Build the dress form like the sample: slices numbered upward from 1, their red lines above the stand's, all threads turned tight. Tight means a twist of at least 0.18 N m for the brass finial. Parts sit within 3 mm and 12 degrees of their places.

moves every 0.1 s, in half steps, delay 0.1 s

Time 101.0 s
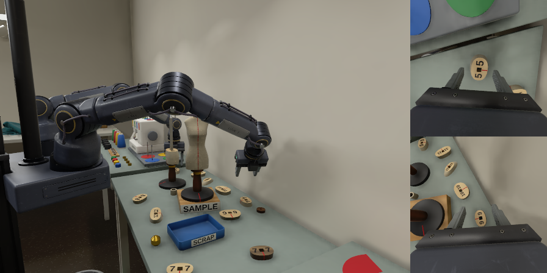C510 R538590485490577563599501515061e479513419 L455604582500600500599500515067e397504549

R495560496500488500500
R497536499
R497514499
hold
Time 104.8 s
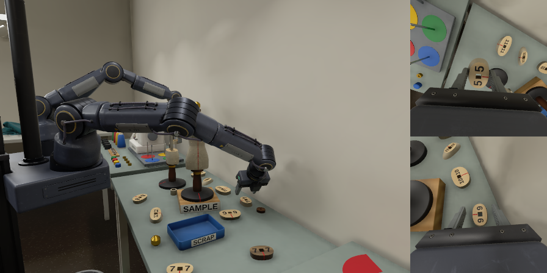C510 R537602484485577562597501522061e480521422 L459564572503600502563500422049e387478544

L504422467500578500500
L503424466500580500500
L501422462500580500500
L500422458501582502500
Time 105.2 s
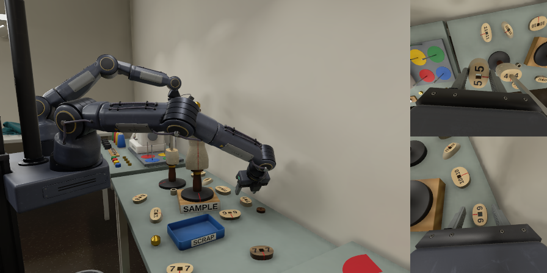C510 R537602484485577562597501522061e480521422 L461547564504600501508500400049e383472543

L499426456499578503500
L499426449499580503500
L496432444501578502500
L493438434501578502500
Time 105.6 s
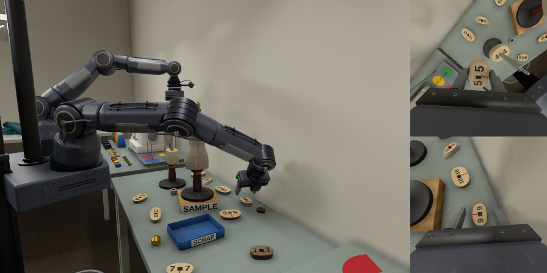C510 R537602484485577562597501522061e480521422 L461531554502600499451500413049e383469539

L490446429502576503500
L488466426501566502500
L485486429501556502500
L487500447500540500500
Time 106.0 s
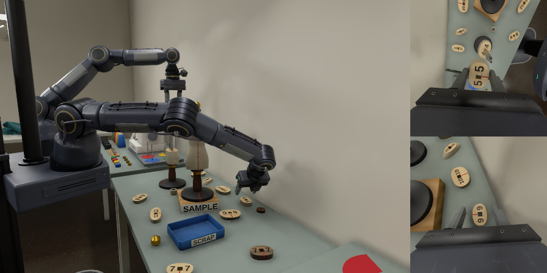C510 R537602484485577562597501522061e480521422 L460521539500600500414500449049e381465534

L490506471500522500500
L493504488500508500500
hold
hold
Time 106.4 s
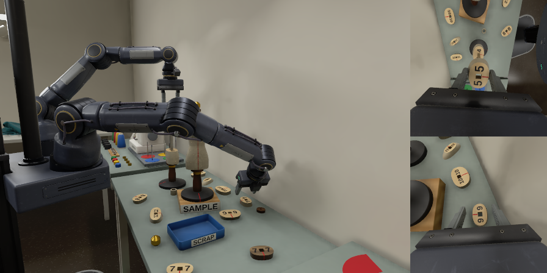C510 R537602484485577562597501522061e480521422 L459522533500600500407500463049e380464533

hold
R499512498 L496508500
R499528498501502497500 L496518500
R499534498 L496526500
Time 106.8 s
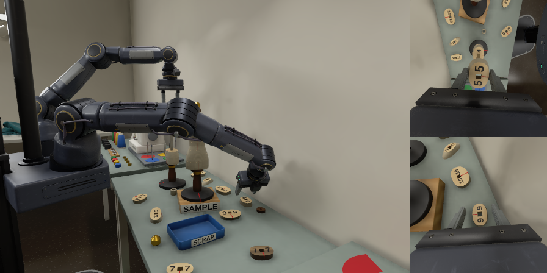C510 R537604484485577562597500522061e481523423 L459524533500600500407500463049e380464534

R497530499 L497534499
R497522499500500500500 L497538499
R500510500500500500479 L496538500
R497502499 L496534500
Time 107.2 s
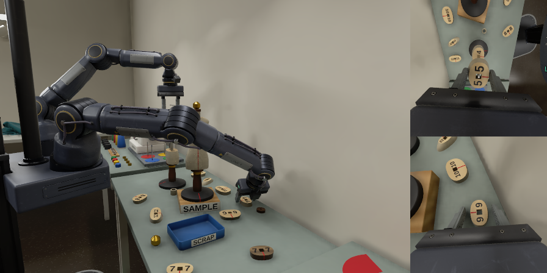C510 R538610484486577563598500522061e481528424 L459531533499600500407499463049e380465535

L497528499496502498500
L497514499475502489500
L496500500453500480500
L495492503436500476500
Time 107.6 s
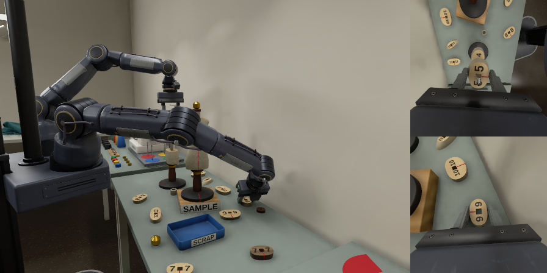C510 R538611484486577563598500522043e481528424 L459536532504599488407500464048e377465543

R498498501 L495490503430500473500
L497492502430500473500
L497492502439500476500
L497504502469500488500
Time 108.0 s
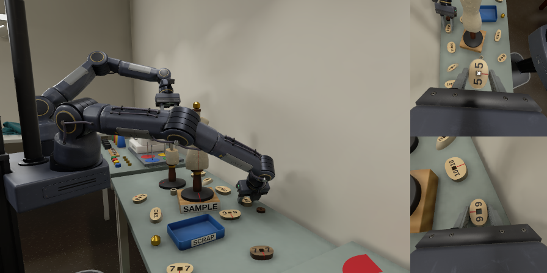C510 R538611484486577563598500522043e481528424 L458535533522579443407500464048e368473563

L498520501500500500500
L498542497509500504500
L497568499505500501500
L497594502
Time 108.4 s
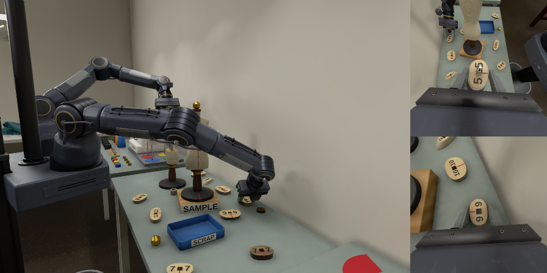C510 R538611484486576563598500522043e481528424 L458542533523576440407500464048e369476565

L497604502
L496592500
L497570499
L497544499
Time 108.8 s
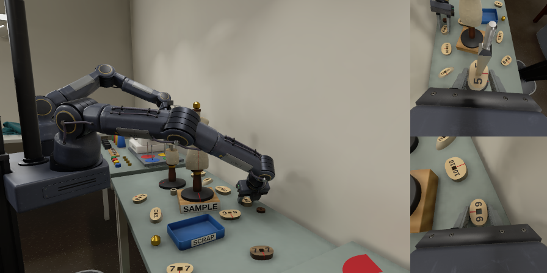C510 R538611484486577563598500522043e481528424 L458563533523576440407500464048e373485568

L497522499
L497508499
hold
hold
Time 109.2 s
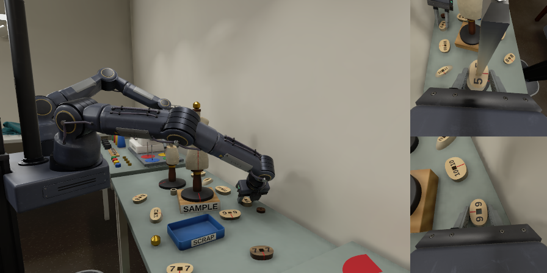C510 R538611484486577563598500522043e481528424 L458567533524576440407500464048e374487569

hold
R497478499 L497500499500500500519
R497456499 L497498499
R497430502
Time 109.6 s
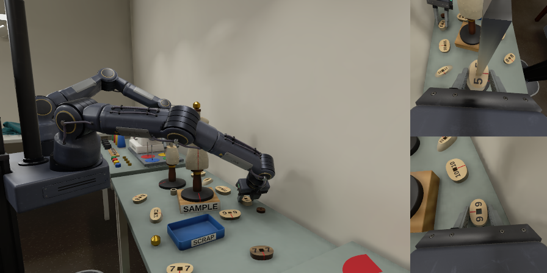C510 R538606484486577563598500522043e481524423 L458567533524576440407500464048e374487569

R493414504500502500500
R489398509497504499500
R484386517495506499500 L497494502
R478384522495508499500 L490486515
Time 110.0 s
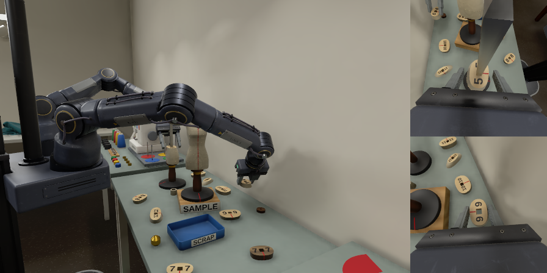C510 R536586486489578562598500519043e478507420 L458567533524576440407500464067e374487569

R474382527495510499500e472408496 L487476529
R468386529493510500500 L484468535
R466388532493508500500 L479468539501496502500
R461390535493508500500 L463486543507482503500e464460503
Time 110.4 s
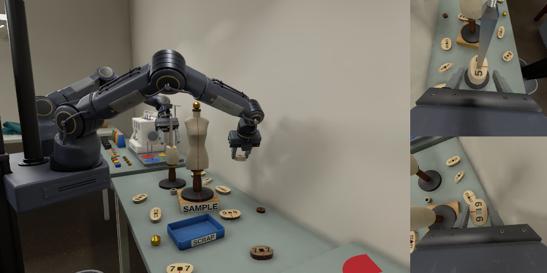C510 R530561492494581558599499511043e471486420 L455561540524577440407500462067e369484571

R456394539493506500500 L447504544513468506500e449442496
R449396540495504499500 L431516544519452512500
R443400544496502500500 L418524545524440516500
R436408546498498501500 L417524541523436519500
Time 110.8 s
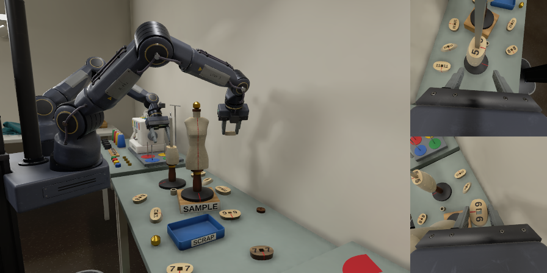C510 R520539501496584554600499508043e461469424 L442564550534585461425500434067e357469567

R431410551500494500500 L418526538521434523500
R423418554503492501500 L419528533516434526500
R417428555505488501500 L421528527512434528500
R409438558505484501500 L417528525510434529500
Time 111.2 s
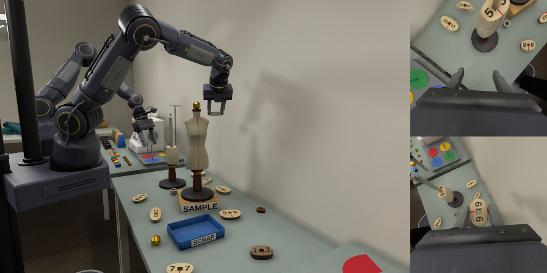C510 R504522512493583555599500513043e452460426 L424571557530595488466499406067e355456553

R403450556507482500500 L415528521507434531500
R394464557508482502500 L410532517503432531500
R392478556508482502500 L410534513499436529500
R389494556508482502500e489492502 L412534509497444525500
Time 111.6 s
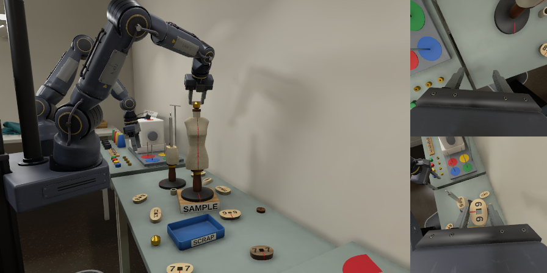C510 R482514525484580558596500526043e445454428 L406577561511599501515499401067e361453541

R388510551508484502500 L421530505496454521500
R401522541507488503500 L441522503498468513500
R418526531504490502500 L465512500499484505500
R444522520503494501500 L483506499499494503500
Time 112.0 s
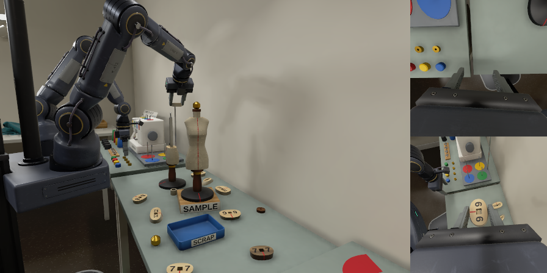C510 R461518534477577560593500536043e445454429 L393582562501600500539500408067e364454540

R468516510
R486506504
R496500500
hold
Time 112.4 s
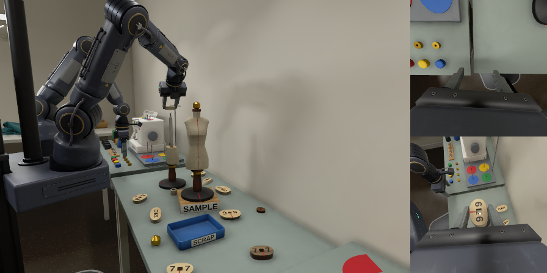C510 R457521535477577560593500536043e445453429 L392583562500600500540500408067e364454540

hold
hold
hold
R499500498
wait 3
R497508499500498500500
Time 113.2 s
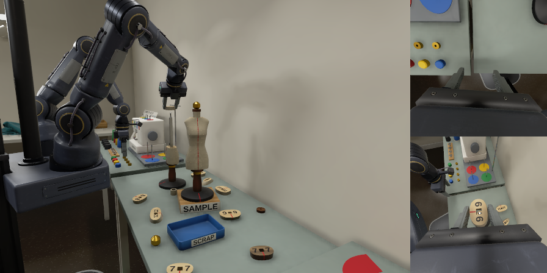C510 R457521535477577560593500536043e445454429 L392583562500600500539500408067e364454540

R498520501
R498530501
R497534499
R497538499
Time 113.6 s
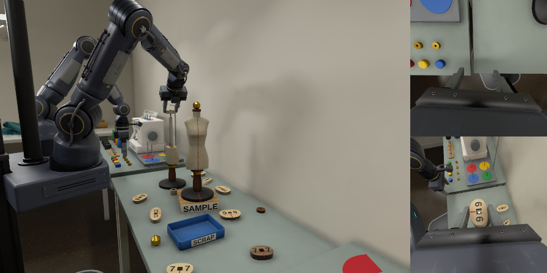C510 R457527536476577560593500537043e448456430 L392583562500600500539500408067e364454540

R497544499
R496558498
R497578499
R497602499
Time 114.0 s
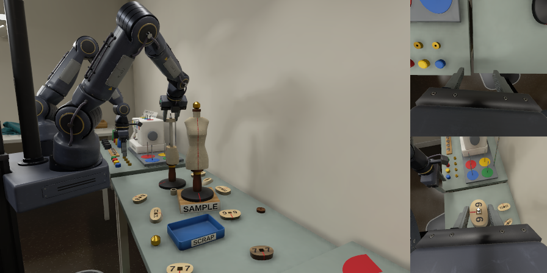C510 R457540536476577560593500537043e454460432 L392583562500600500539500408067e364454540

R497610499
R497600499
R497576499
R498548497
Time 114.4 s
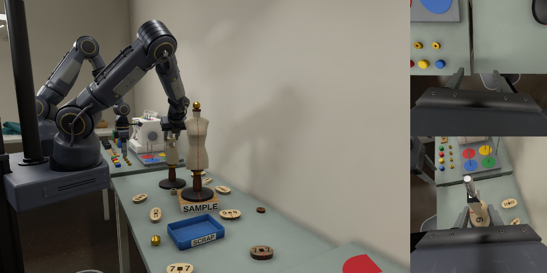C510 R457561536476576560593500537043e465470437 L393583562500600500539500408067e364454540

R498526497
R499510498
hold
hold
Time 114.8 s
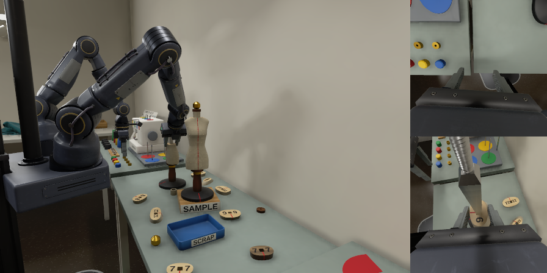C510 R457564536476576560593499537043e466472438 L392583562500600500539500408067e364454540

R497500499498500501518
hold
R497498499500500500500
hold
hold
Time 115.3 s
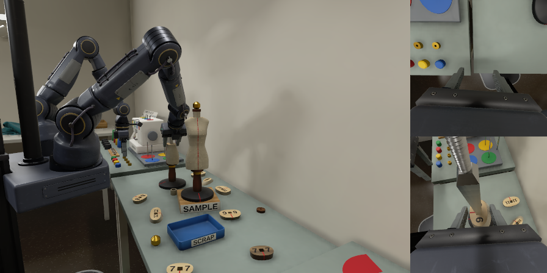C510 R457564536476576560593500537061e466472438 L393583562500600500539500408067e364454540

R497494499500500500519
R497480499
R497462499
R496450498
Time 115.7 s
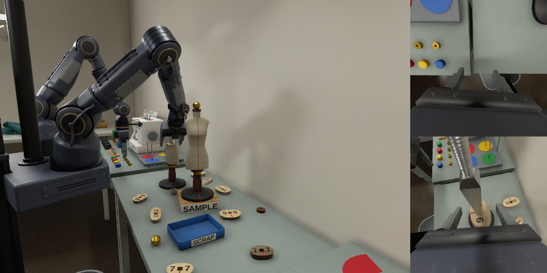C510 R457561536476576560593500537080e464470437 L393583562500600500539500408067e364454540

R495450491
R484474465495502499500
R471502436488504496500
R467522410484508493500
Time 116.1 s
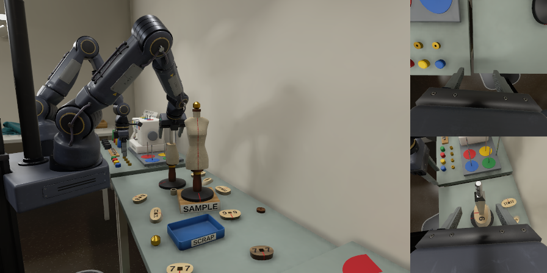C510 R455554530477578558593500536080e456462432 L393583562500600500539500408067e364454540

R467530391480508494500
R472534381477510493500
R481536380474510492500
R489536381473510493500
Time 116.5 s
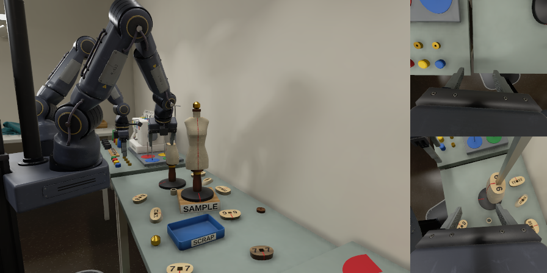C510 R449561507486587547596500530080e442453426 L392583562500600500539500408067e364454540

R494534378473512493500
R499534374473512493500
R505532378473510493500
R512532373471512494500
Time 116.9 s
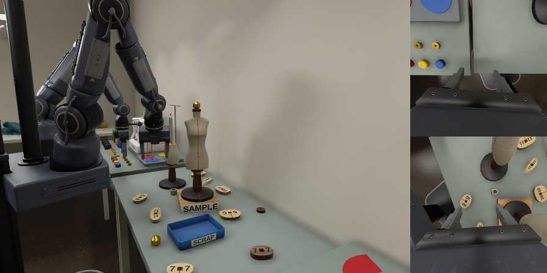C510 R449569481494595530598500521080e432448424 L392583562500600500539500408067e364454540

R516532376472512496500
R519532376475510497500
R524530378477510497500
R530530376482510497500
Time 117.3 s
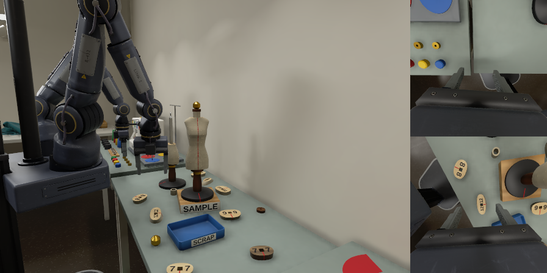C510 R452576454498599512599500513080e430447423 L392583562500600500539500408067e364454540

R532530380485508498500
R536530382489506497500
R540528385495506499500
R544530384497506499500e524534448
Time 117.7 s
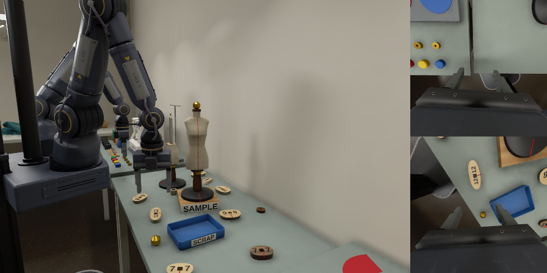C510 R460583429500600503600500507080e435451418 L392583562500600500539500408067e364454540

R547530388497504499500
R550532390
R552532393497500499500
R553536395
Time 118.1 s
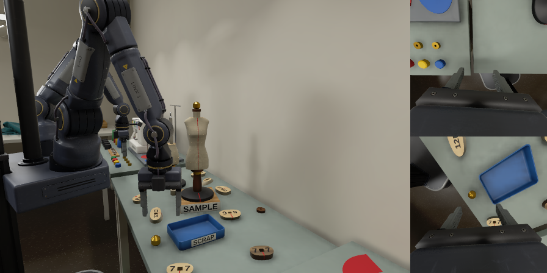C510 R471590406500600502600500504080e440461405 L393583562500600500539500408067e364454540

R555538401496500498500
R544540426
R529538455
R513534478
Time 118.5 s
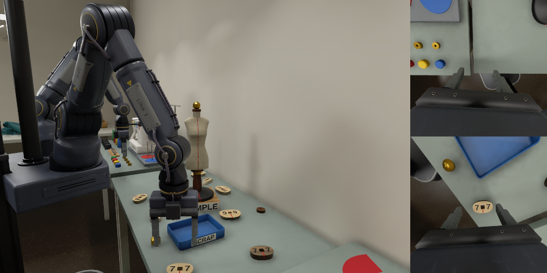C510 R481599387500600501600500504080e445472395 L393583561500600500539500408067e364454540

R503526493
R498516501
R498504501
hold
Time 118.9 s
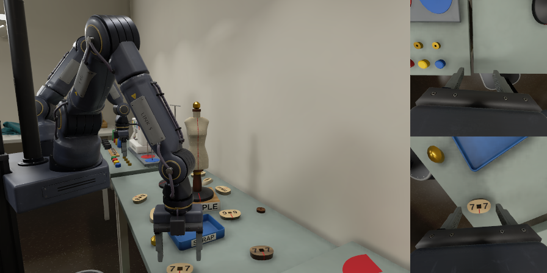C510 R482604386500600500600500504080e447475394 L393583562500600500539500408067e364454540

hold
R497512499
R499528498
R500536500
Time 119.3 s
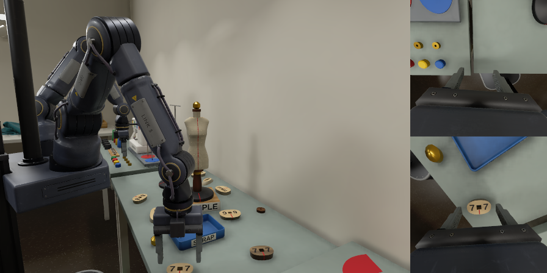C510 R483607386500600500600500504080e449478393 L392583562500600500539500408067e364454540

R498532501500498500481
R497520499
R497510499
hold
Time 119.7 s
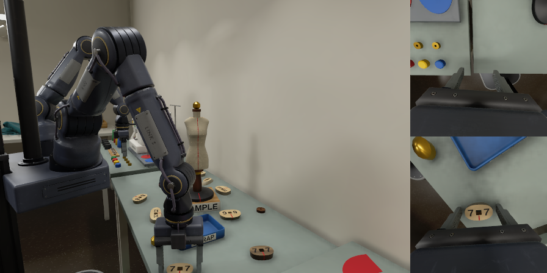C510 R483612386500600500600500505080e451482392 L393583562500600500539500408067e364454540

R498500501
hold
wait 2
R497496499
R497480499
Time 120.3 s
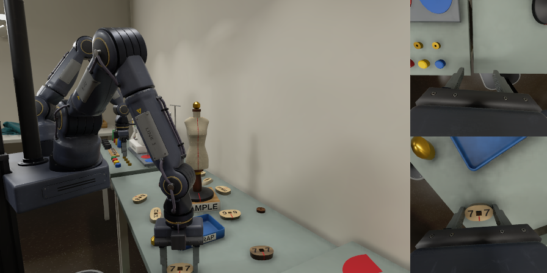C510 R483612386500600500600500505063e451482392 L393583562500600500539500408067e364454540

R498460501
R493446511
R488442526500502500500
R482430551498506501500
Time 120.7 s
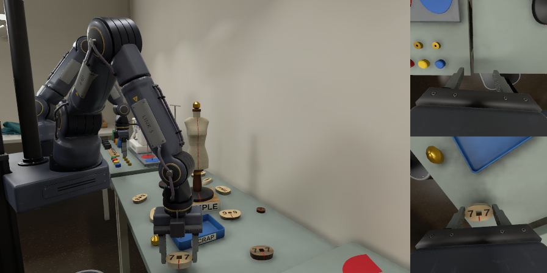C510 R482602388500600500600500505063e447473396 L393583562500600500539500408067e364454540

R475420574498510501500
R467418585496516500500
R465420589496520500500
R470424589496520500500
